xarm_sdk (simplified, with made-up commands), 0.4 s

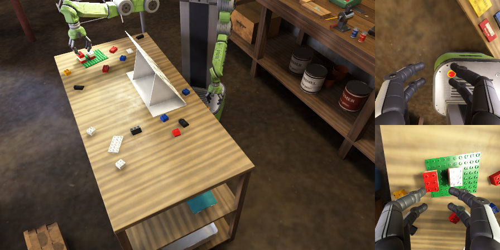R 522 -562 898, 1 0 -100, -79 61 -1, 43, tips 19 -29 146, 18 30 146, -18 30 146, -18 -30 146. L 249 206 443, 0 0 -100, 0 -100 0, 49, tips 18 33 146, 18 -33 146, -18 -33 146, -18 33 146. Base. Camera 1795 506 1865, -65 -21 -73, -29 96 -2
right.set_servo_cartesian([522.5, -562.3, 897.5, -179.7, 0.3, -127.6])
right.set_gripper_position(292)
right.move_thumb(18.6, -29.5, 146.1)
right.move_index(18.4, 29.9, 146.1)
right.move_middle(-18.4, 29.5, 146.3)
right.move_ring(-18.4, -29.6, 146.1)
left.set_servo_cartesian([249.0, 205.5, 442.6, -179.9, 0.1, 0.0])
left.set_gripper_position(332)
left.move_thumb(18.4, 32.6, 146.4)
left.move_index(18.4, -32.6, 146.3)
left.move_middle(-18.4, -32.6, 146.3)
left.move_ring(-18.4, 32.6, 146.3)
base.move(0.0, 0.0, 0.0)

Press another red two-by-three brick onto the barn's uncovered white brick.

right.set_servo_cartesian([542.5, -453.1, 872.2, -179.8, 0.0, -153.0])
right.set_gripper_position(294)
right.move_thumb(18.6, -29.7, 146.1)
right.move_index(18.4, 30.7, 146.0)
right.move_middle(-18.4, 30.2, 146.2)
right.move_ring(-18.4, -30.0, 146.0)
left.set_servo_cartesian([249.3, 205.6, 442.3, -180.0, 0.1, 0.0])
left.set_gripper_position(335)
left.move_thumb(18.4, 32.9, 146.5)
left.move_index(18.4, -33.3, 146.1)
left.move_middle(-18.4, -33.3, 146.1)
left.move_ring(-18.4, 33.3, 146.1)
